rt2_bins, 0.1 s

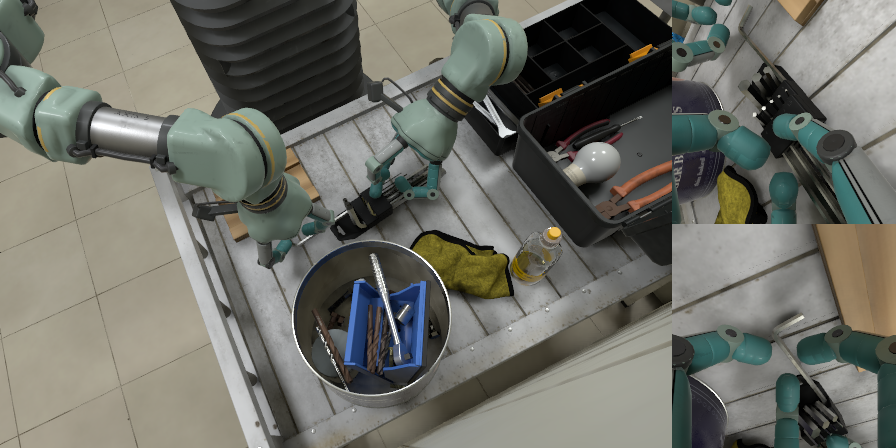R 548 -147 33, -5 5 -100, -61 79 7, 23, tips 0 -18 132, 16 9 132, -18 14 134. L 545 -3 36, 11 -75 -65, -93 15 -34, 10, tips 0 -1 146, 16 -10 108, -16 -10 109. Base. Camera 858 -148 643, -43 9 -90, 44 89 -12

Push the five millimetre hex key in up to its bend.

0 128 124 129 129 127 128 218 128 128 128 128 128 128 128 128 128 128 128 128 128 128 128 210 128 128 128 128 128 128 128 128 128 128 128 128
